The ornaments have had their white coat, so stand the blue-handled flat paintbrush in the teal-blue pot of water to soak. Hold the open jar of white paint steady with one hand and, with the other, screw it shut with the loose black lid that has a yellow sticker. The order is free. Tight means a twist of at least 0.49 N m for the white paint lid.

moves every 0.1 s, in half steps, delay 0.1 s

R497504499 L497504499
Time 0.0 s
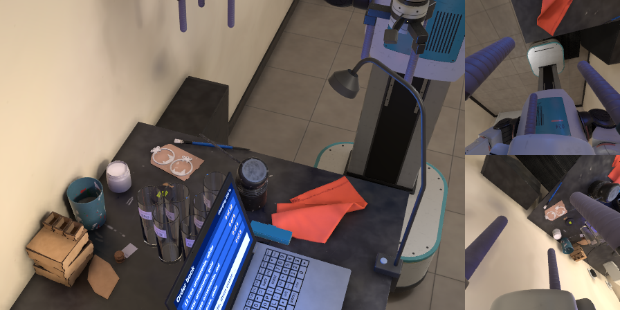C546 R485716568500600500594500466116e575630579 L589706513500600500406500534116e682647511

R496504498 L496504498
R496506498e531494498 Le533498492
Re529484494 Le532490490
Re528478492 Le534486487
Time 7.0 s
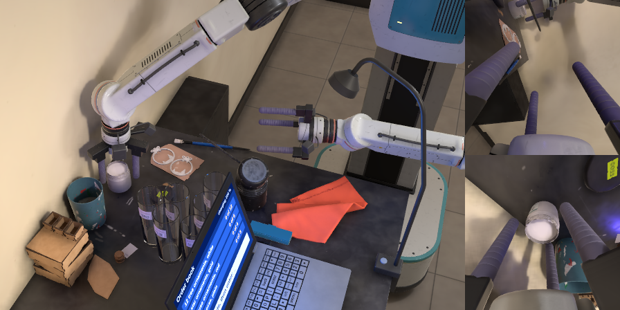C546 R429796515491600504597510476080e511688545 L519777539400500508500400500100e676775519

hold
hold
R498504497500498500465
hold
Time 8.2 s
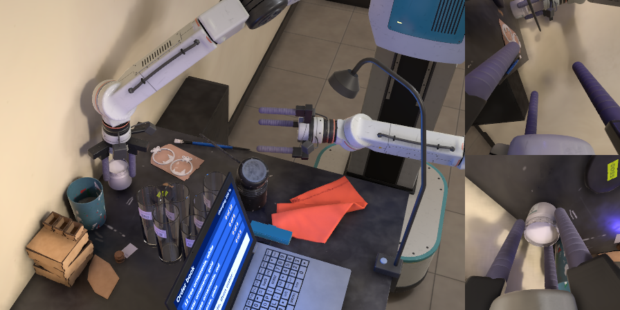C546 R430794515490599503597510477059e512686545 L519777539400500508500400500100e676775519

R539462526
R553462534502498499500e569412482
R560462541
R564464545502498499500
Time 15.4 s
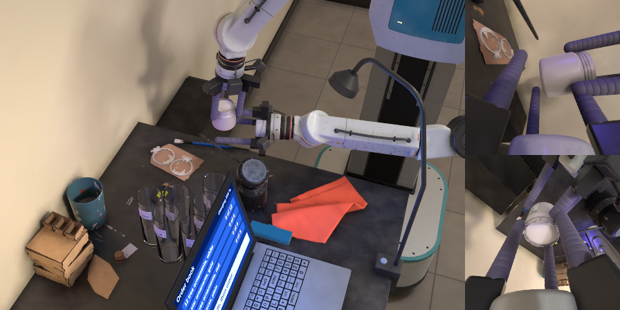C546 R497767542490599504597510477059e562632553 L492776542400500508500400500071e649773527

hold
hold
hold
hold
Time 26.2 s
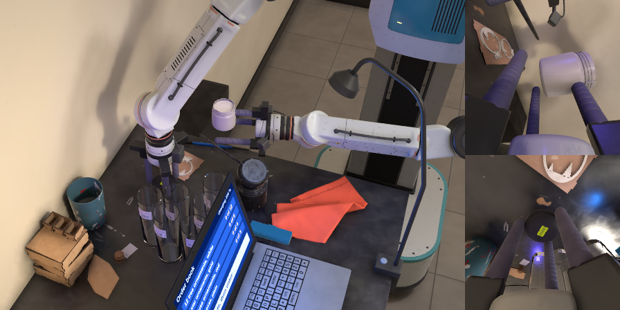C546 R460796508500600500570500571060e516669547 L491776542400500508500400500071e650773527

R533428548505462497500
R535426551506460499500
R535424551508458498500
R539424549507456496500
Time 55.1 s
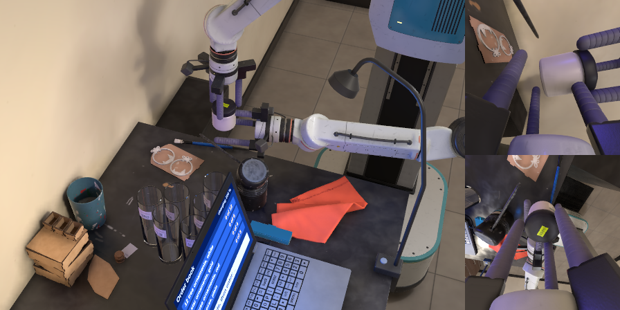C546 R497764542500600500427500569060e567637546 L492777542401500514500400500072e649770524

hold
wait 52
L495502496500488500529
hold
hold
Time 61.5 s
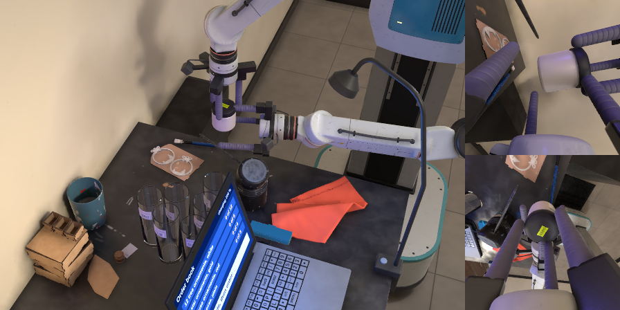C546 R497764542500600500432500573060e567638546 L495776542400500508500400500101e653773526

R474482492500474500500e506472526 L567502490
R459478490500456500500e499480522 L573498489500496500500
R447480485500438500500e490484518 L579496483500494500500
R440482482500428500500e482486517 L584492480500492500500
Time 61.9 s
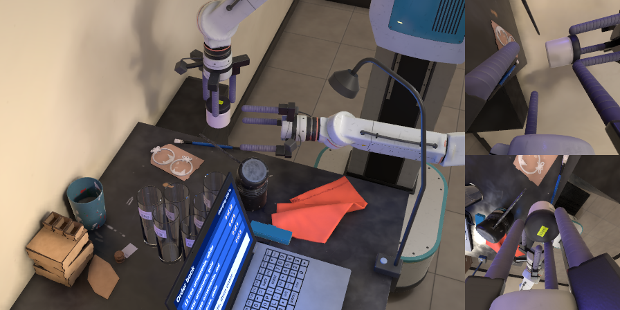C546 R492760540500600500418500558060e561634550 L510776540400501507499400500101e668774521

R441490479500422500500e477490516 L589488477501490502500
R445498479498420501500e474492515 L590488474501490502500
R447506478498420501500e473496514 L590488474500490500500
R449512477500420500500 L588488475500488500500
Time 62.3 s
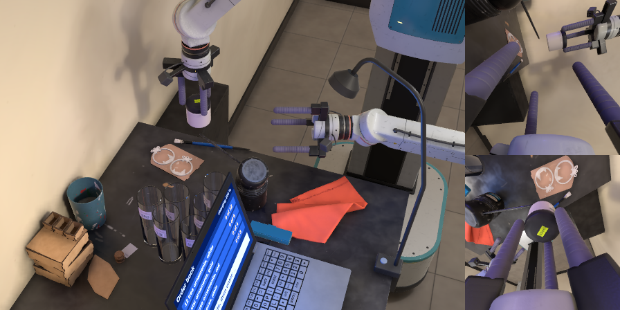C546 R479757537500600500400500502060e549633554 L530773535400501500499400500101e688775519

R452518475500420500500 L588488475501488502500
R454524474498420501500 L590486474499488503500
R456528473499420498500 L590486474498488501500
R456532473500422500500 L584488477500490500500
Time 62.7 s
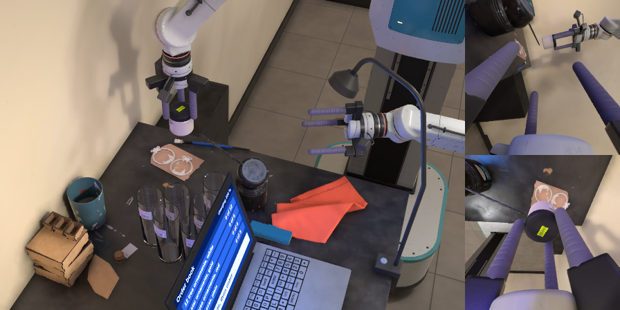C546 R469760532500600500418500443060e536636557 L551770530400501491499400500101e709774523

R455536471498422501500 L577488477501490502500
R456540470498420501500 L560490480501492502500
R454542469500420500500 L539494488500494500500
R451546469500420500500 L519498493
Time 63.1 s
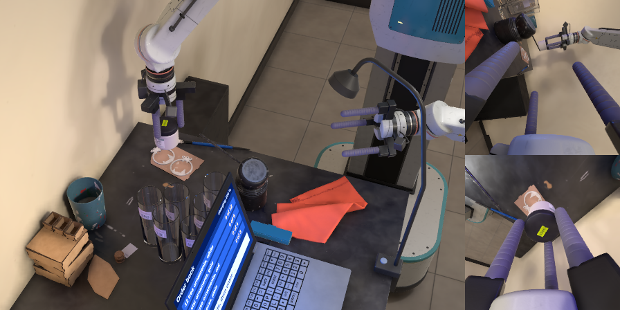C546 R460767526500600500466500406060e522643560 L569767525401501484499400500101e727769528

R448548468497420499500 L503500493
R444548468497420499500
R440548466500420500500e466550497
R441550468500426500500e471554494
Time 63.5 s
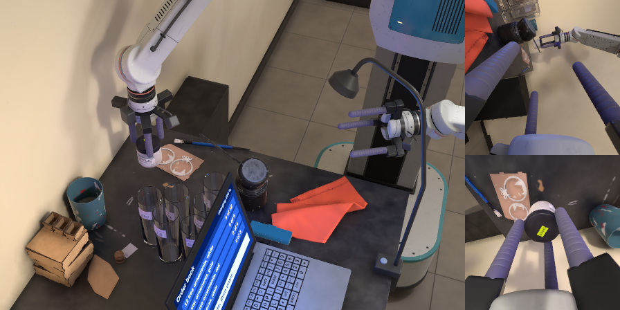C546 R448777520500600500528500404060e509655563 L572766524402501482499400500101e730768529

R445550470498434501500e473554493
R455548476498448501500 L497502499
R469546484498466501500
R484542489498482501500
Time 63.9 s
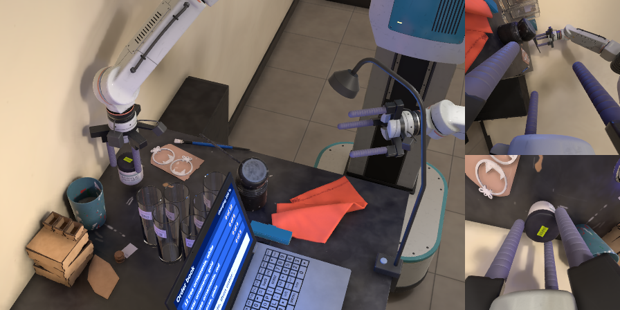C546 R437787514500600501571500429060e499672563 L572766524402501482499400500101e730768530

R493534492500492500500
R497524495
R497514495
R498510497
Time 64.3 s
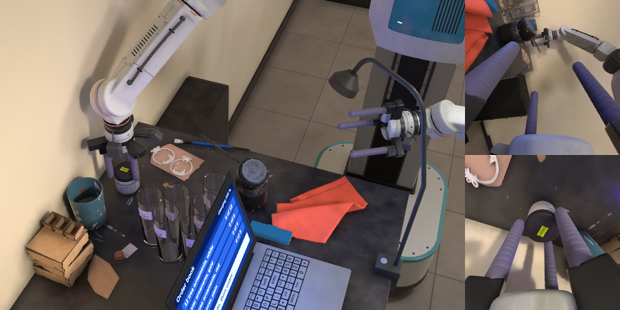C546 R435794513500600500577501436060e498679562 L572766524402501482499400500101e730768530

hold
hold
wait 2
L495500499
hold
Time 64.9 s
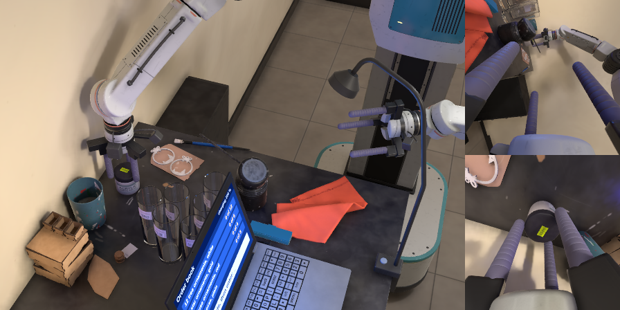C546 R435794513500600500577500436060e498679562 L572767524402501482499400500101e730768530

L496500498
hold
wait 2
R498510497499500498515
hold
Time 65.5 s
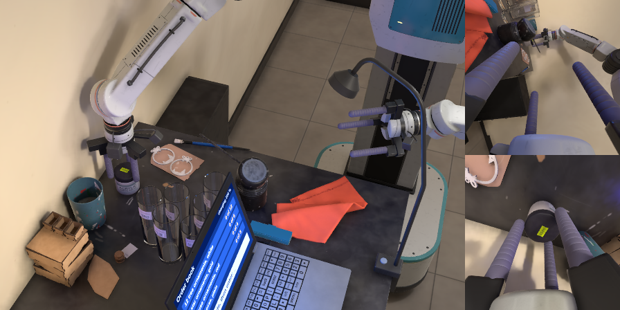C546 R435794513500600500577500436060e498679562 L572766524402501482499400500101e730768530

hold
hold
hold
hold
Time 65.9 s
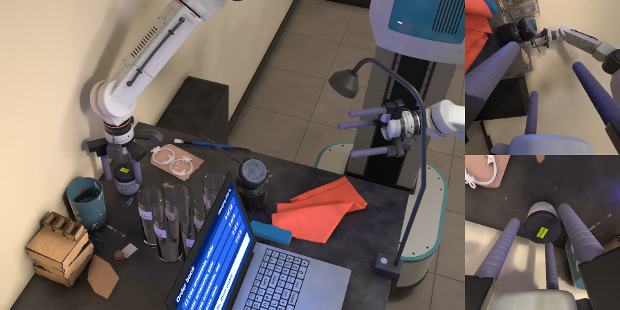C546 R435795513500600500577500436075e497680562 L572766524402501482499400500101e730768530

R496500498
R496492498 L495502499
R500480500502498499500
R506468506502492499500
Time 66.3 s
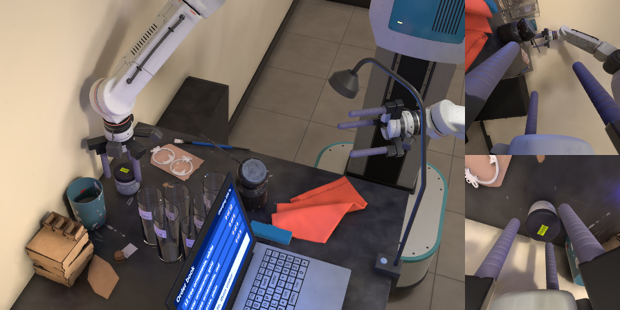C546 R435792513500600500577500436075e497679562 L572766524402501482499400500101e730768530

R519458516500480500460
R535456535500468500460
R549462550500454500460
R557474559502442499475
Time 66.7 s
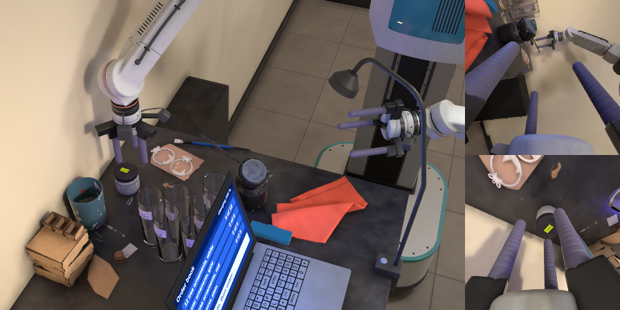C546 R441782519500600500588500452043e499665567 L572766524402501482499400500101e730768530

R560488562502436499500
R559502563502432499500
R556514558501432497500
R552524553501432497500
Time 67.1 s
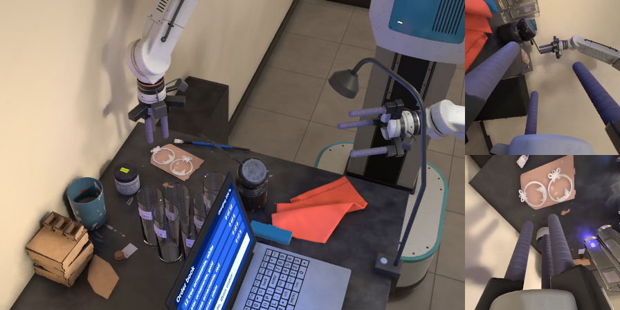C546 R455780533499600499600501501031e501650581 L572766524402501482499400500101e730768530

R551532546502430499500
R551536542502432499500
R549540538502432499500
R547544532502432499500
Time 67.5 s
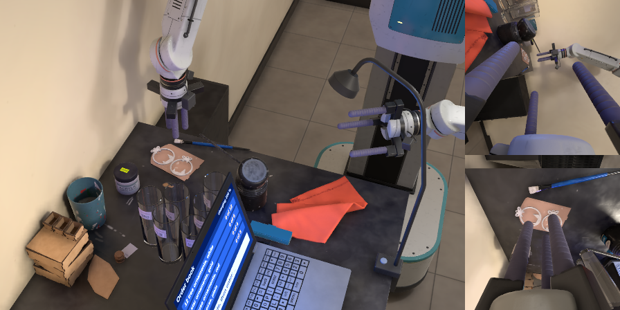C546 R467786544500600500586500551031e499647592 L572766524402501482499400500101e730768530

R550546526502432499500
R553544519500432500500
R552538513500436500500
R551532507500442500500
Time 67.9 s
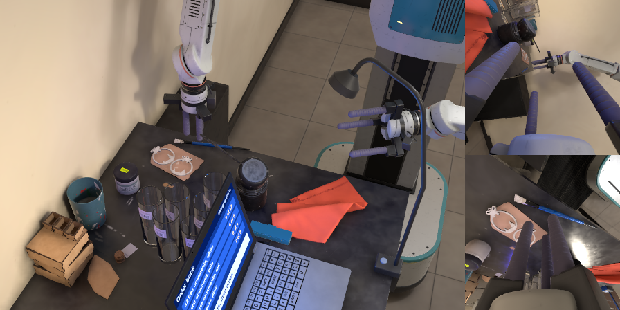C546 R479795550500600500548500588031e496649595 L572766524402501482499400500101e730768530

R542524500499452498500
R528514497501468497500
R515508498502482499500
R503506498
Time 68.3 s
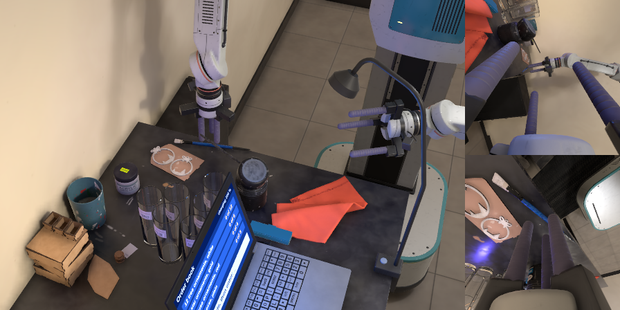C546 R488799550500600500518500598031e496650594 L572766524402501482499400500101e730768529

hold
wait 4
R496502498
hold
hold
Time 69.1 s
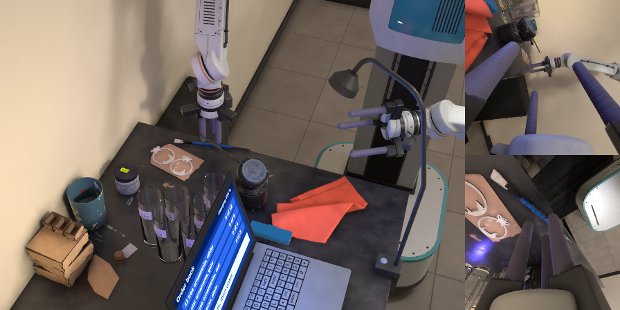C546 R488799550500600500516500599031e496650593 L572766524402501482499400500101e730768529

hold
R499510498
R499516498e514490480
R499524498
R496530498500502500500
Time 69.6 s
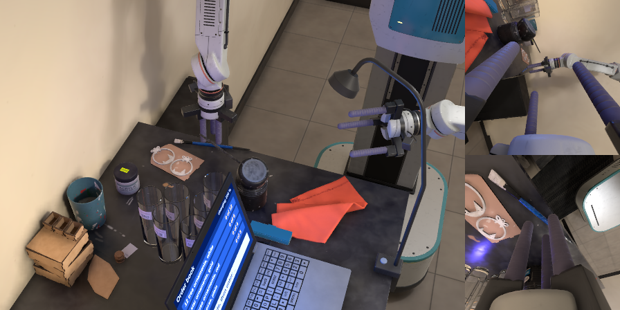C546 R489800550500600501516499599031e496651593 L572766524402501482499400500101e730768529

R496532498
R499528498
R499522498
R496514498
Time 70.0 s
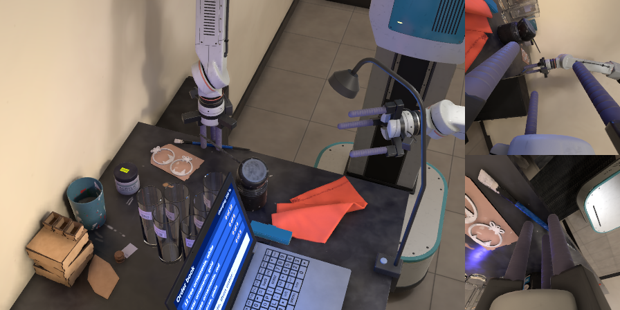C546 R489806550500600501517499598031e494655589 L572766524402501482499400500101e730768529

R496510498
hold
R496510498500500500482
hold
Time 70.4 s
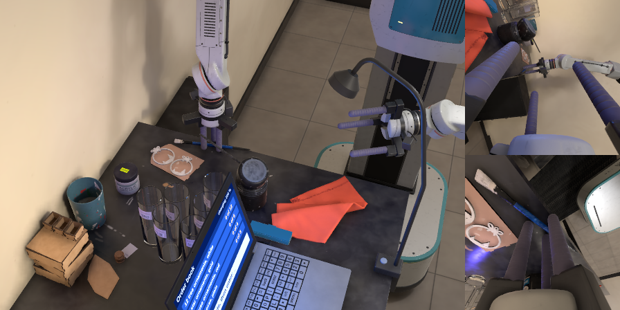C546 R489807550500600500517500599031e494655588 L572766524402501482499400500101e729768529

hold
hold
R499510498
R504510495
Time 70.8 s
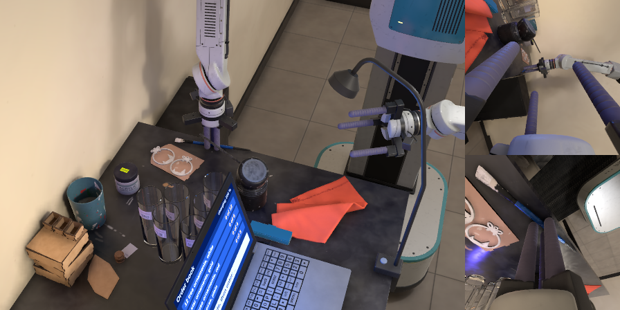C546 R489807550500600500517500599014e494655588 L572766524402501482499400500101e729768529

R516510492
R531510489499500498497
R539510488500500500509
R546510487
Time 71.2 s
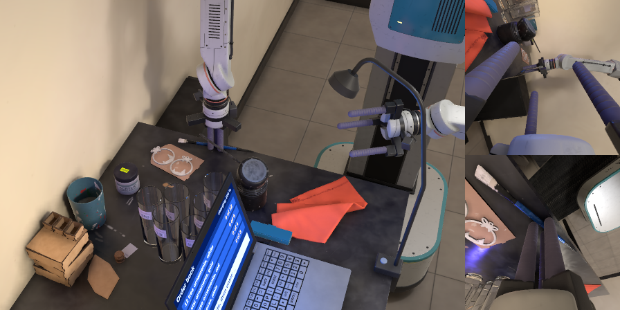C546 R492807549500600500517500599014e497654584 L572766524402501482499400500101e729768529

R550510486501500497500
R548510487
R546510487
R544510488
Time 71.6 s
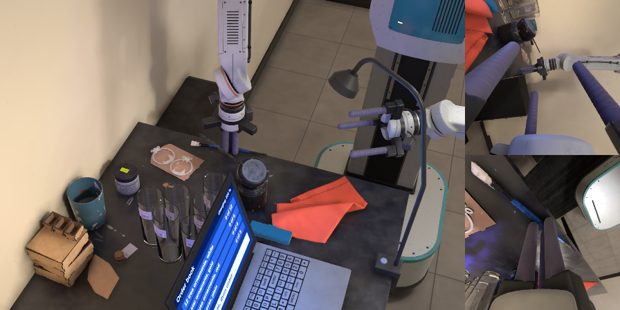C546 R503807546499600500517500599014e504651573 L572766524402501482499400500101e729768529

R537510487
R525510492
R514510496
hold
